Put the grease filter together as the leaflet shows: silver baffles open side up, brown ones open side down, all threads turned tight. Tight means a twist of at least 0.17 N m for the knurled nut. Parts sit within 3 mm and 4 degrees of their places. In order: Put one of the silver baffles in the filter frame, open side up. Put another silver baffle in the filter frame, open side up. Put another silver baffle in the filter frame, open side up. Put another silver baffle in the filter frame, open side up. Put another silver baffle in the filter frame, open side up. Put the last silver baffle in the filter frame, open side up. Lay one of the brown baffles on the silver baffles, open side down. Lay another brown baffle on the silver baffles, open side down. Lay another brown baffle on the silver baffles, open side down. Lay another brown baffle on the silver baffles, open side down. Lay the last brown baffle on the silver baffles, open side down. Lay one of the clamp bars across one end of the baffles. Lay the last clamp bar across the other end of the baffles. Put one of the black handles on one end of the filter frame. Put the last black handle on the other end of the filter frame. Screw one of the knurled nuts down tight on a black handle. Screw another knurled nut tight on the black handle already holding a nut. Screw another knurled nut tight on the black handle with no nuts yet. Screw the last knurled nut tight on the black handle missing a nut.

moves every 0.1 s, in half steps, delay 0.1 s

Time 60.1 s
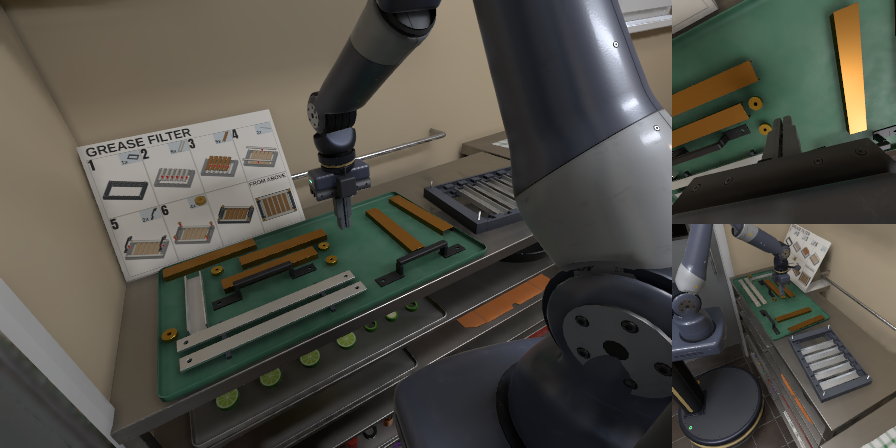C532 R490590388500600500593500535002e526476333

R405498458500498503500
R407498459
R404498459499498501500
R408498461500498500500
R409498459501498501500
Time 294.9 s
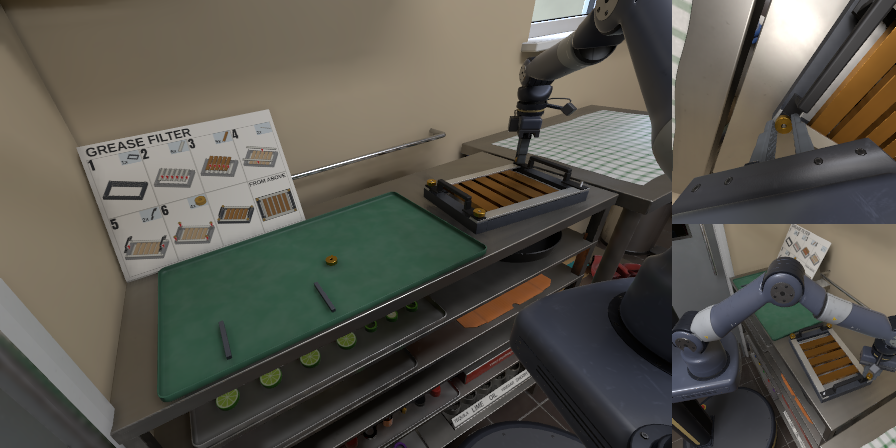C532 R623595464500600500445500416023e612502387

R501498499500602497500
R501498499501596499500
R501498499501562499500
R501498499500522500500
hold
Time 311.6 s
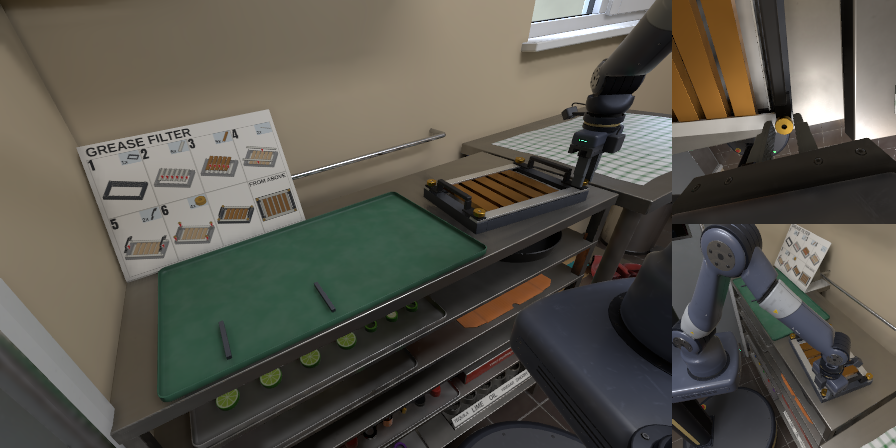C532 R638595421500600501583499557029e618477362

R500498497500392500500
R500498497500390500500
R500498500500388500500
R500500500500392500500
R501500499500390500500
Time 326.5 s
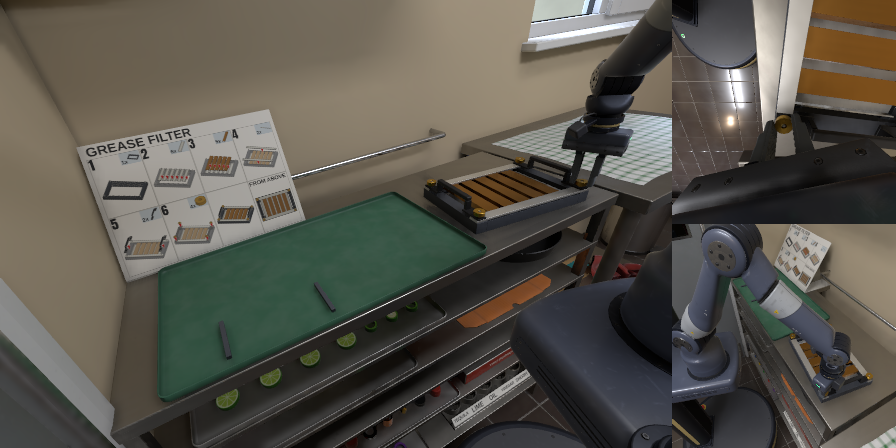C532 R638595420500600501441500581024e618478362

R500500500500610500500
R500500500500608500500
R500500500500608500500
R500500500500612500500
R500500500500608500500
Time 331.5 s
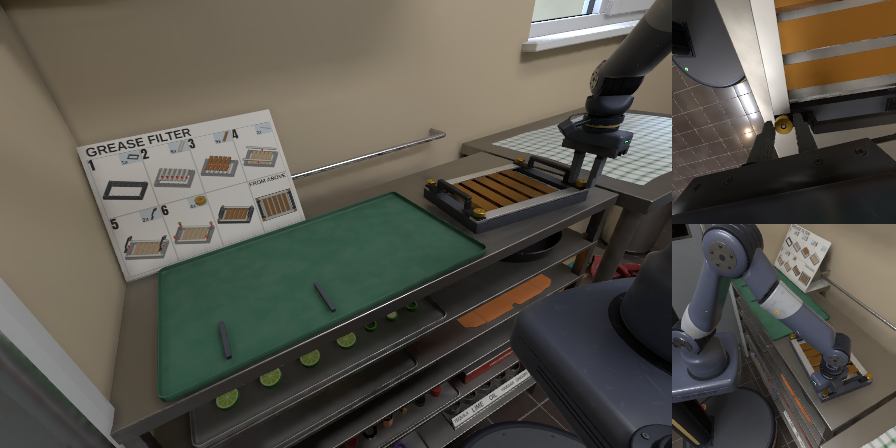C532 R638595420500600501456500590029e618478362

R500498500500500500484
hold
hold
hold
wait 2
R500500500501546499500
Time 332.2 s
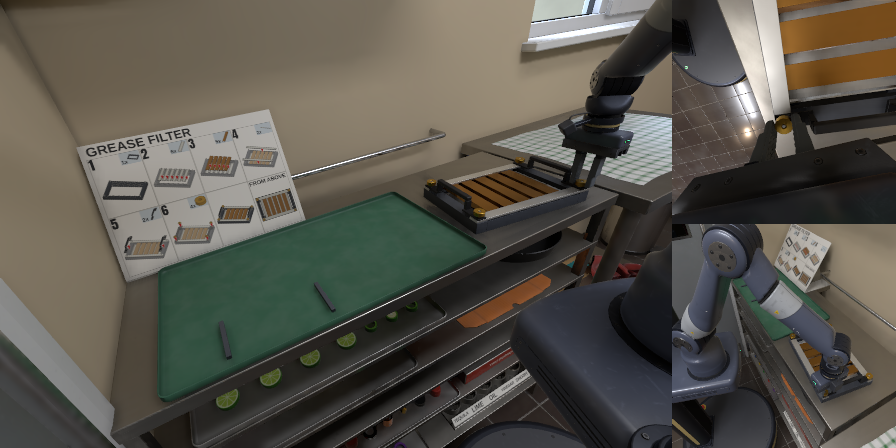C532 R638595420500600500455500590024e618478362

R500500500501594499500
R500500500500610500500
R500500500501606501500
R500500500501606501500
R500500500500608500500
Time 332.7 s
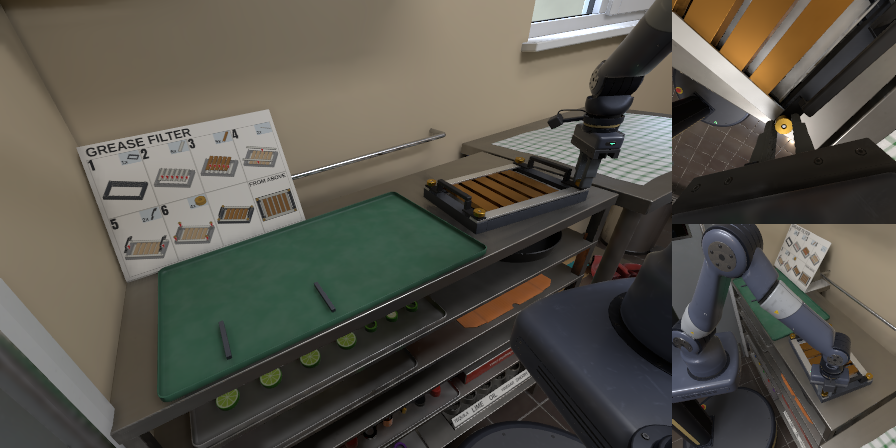C532 R638595420500600501539499592024e618478362

R500500500500610500500
R500500500500608500500
R500500500500608500500
R500500500501608501500
R500500500501606501500
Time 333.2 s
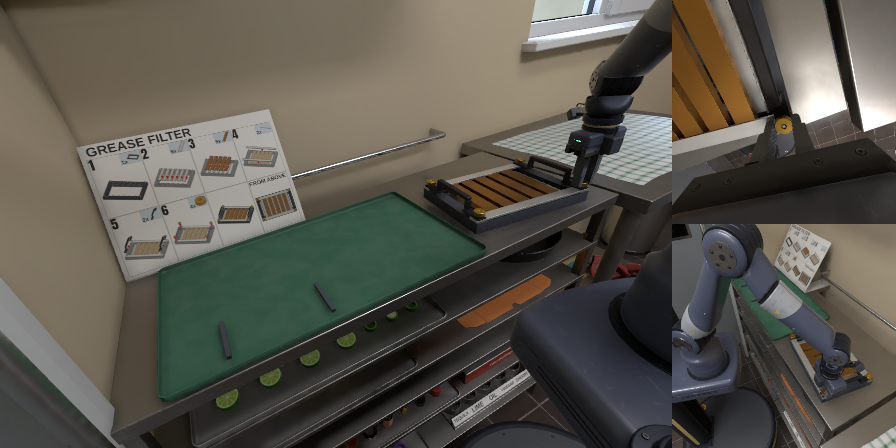C532 R638595420500600500598500522024e618478362

R500500500500610500500
R500500500500610500500
R500500500500610500500
R500500500500608500500
R500500500500610500500
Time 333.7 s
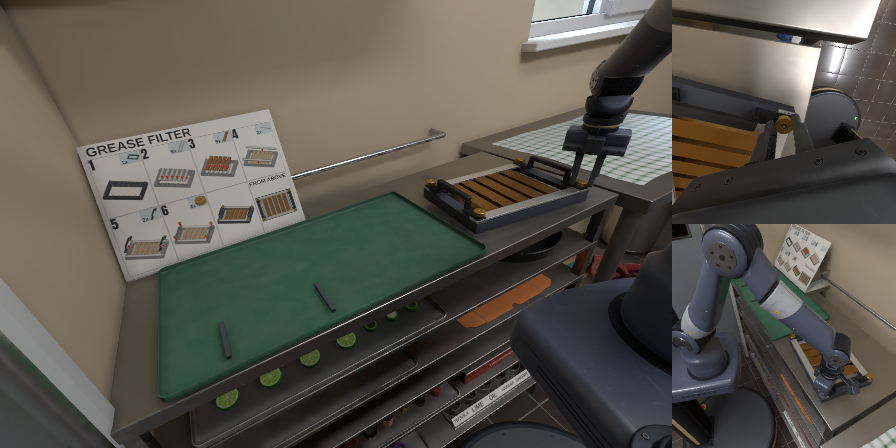C532 R638595420500600500570500428024e618478362

R500500500501608499500
R500500500501610499500
R500500500500608500500
R500500500501610501500
R500500500501608501500
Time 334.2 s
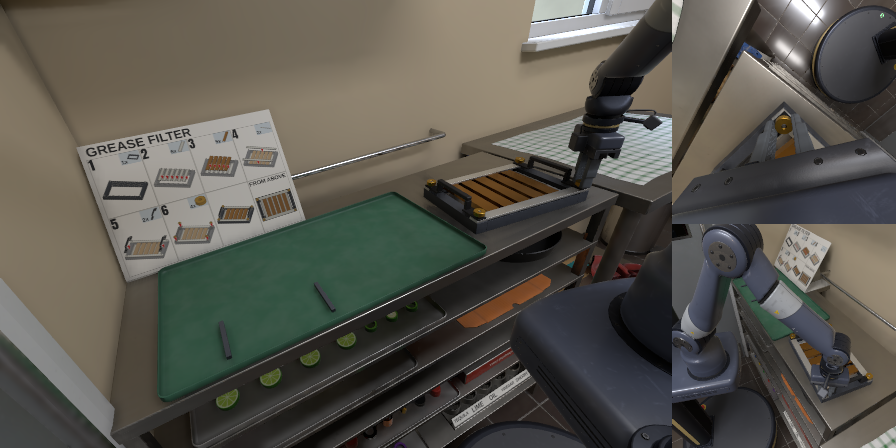C532 R638596420500600500472501404024e618478362

R500500500500606500500
R500500500500610500500
R500500500500602500500
R501500499500564500500
R501500499500522500500
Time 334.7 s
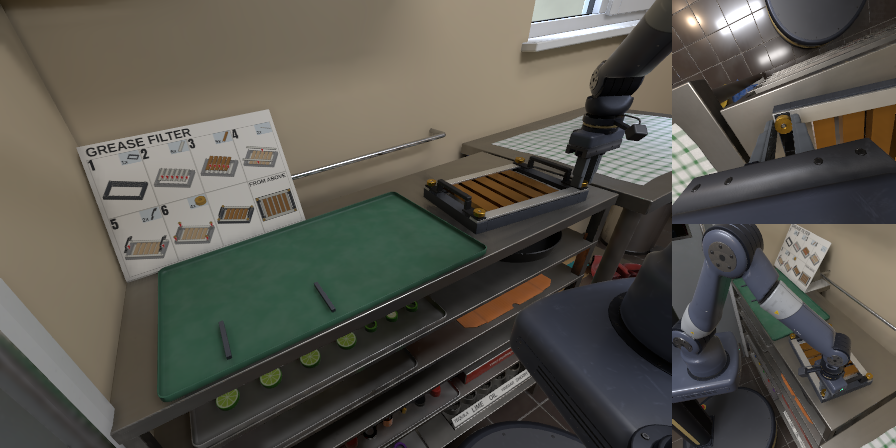C532 R638596421500600501404500472024e618478362

hold
hold
R500500497500502500510
R500500497500502500505
hold
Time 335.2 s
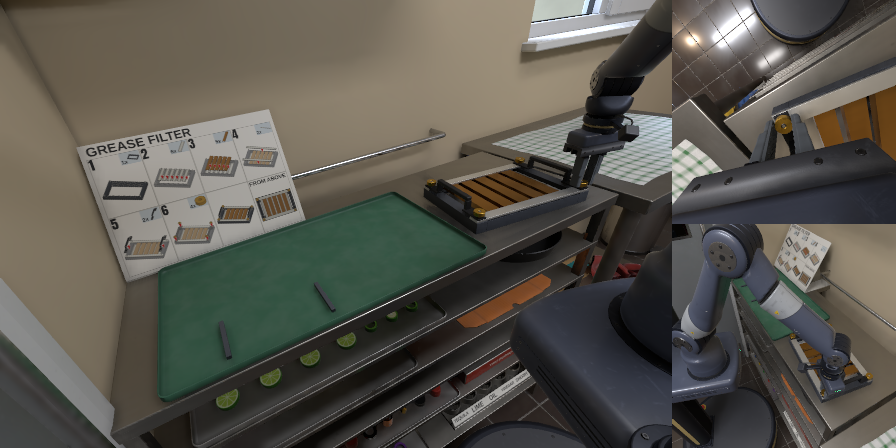C532 R638596420500600501402500481028e618478362

R500498500
hold
hold
hold
R500480497
R500460497
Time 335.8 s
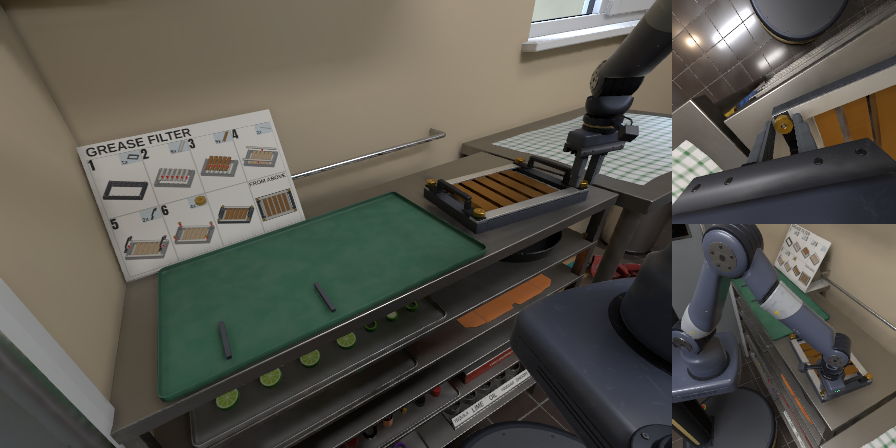C532 R638594420500600501402500482028e617477361

R500436497
R500418494
R495412479
R489414462500500500540
R485428445500500500540
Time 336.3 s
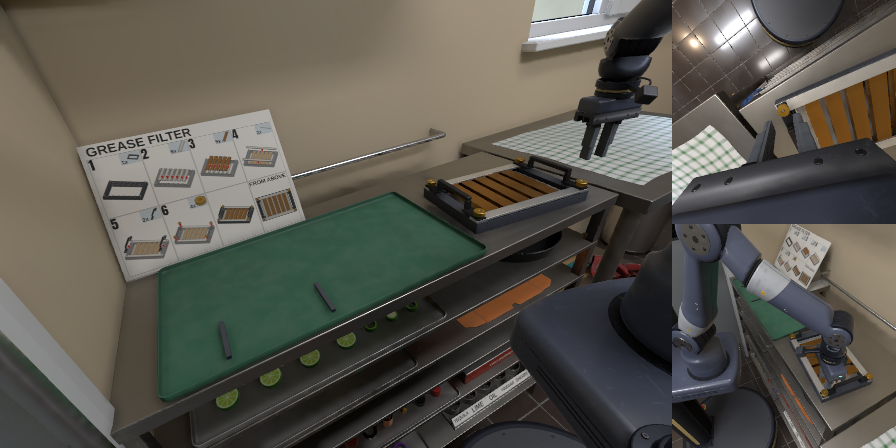C532 R637575417500600501402500482029e614471352

R481442436500500500540
R484462444500500500540
R489476459499500499540
R494488478497500500540
R497496494499500501540
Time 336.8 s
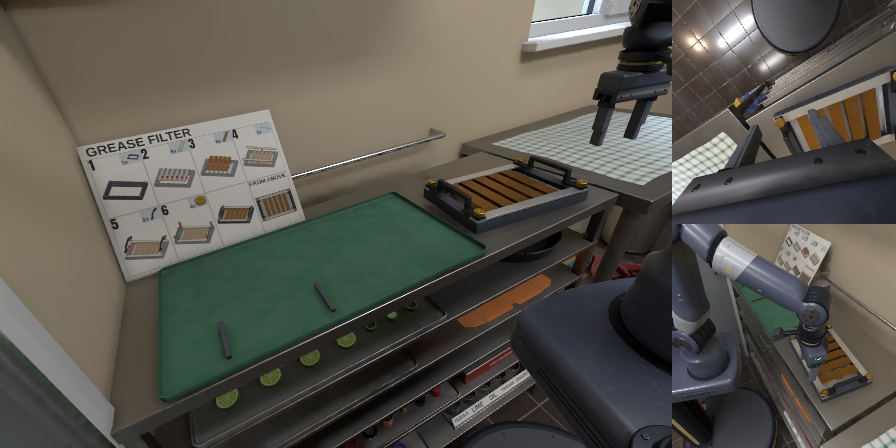C532 R633563404501600501402501482073e608464334

R500500500500500500532
hold
hold
hold
hold
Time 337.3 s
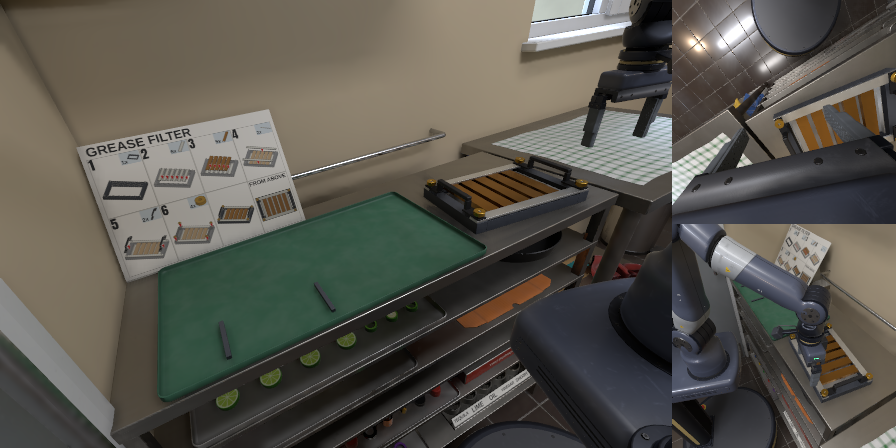C532 R633563403500600501402501482110e608463333

hold
hold
hold
hold
hold
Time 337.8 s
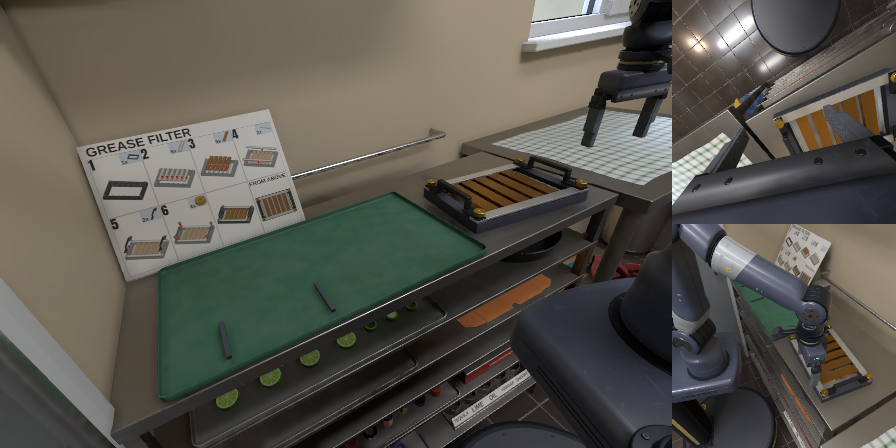C532 R633563404500600501402501482110e608463333

hold
hold
hold
hold
hold
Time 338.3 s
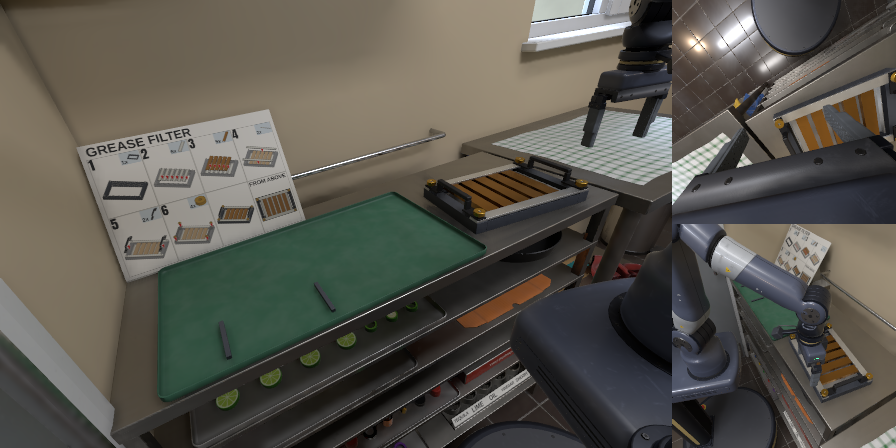C532 R633563404500600501402501482110e608463333

done
